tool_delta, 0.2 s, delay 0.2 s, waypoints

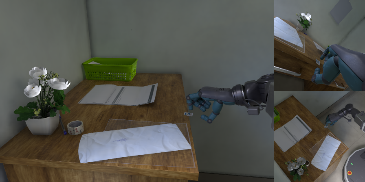R 186 328 626, -47 85 22, -77 -52 37, 16, tips 17 23 104, 17 71 105, 7 36 87, -9 31 78, -18 32 70. Camera 1082, -1 36 93, 100 2 0

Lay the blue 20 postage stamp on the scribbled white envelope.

R498506509487500500494t500504499i501494500r500500500l500500501
